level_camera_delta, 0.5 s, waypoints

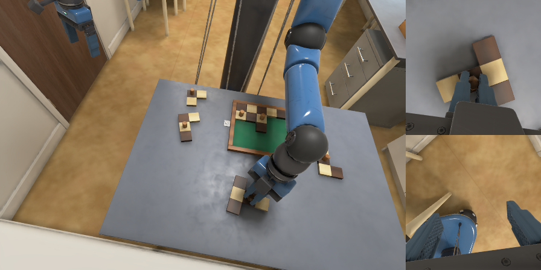R -364 449 601, -11 99 -9, -81 -4 59, 94. L 170 553 143, -26 94 -22, -66 0 76, 14. Base. Camera 580, 5 86 51, 100 -6 0

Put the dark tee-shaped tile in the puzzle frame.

L502481504500496500486 B500500500
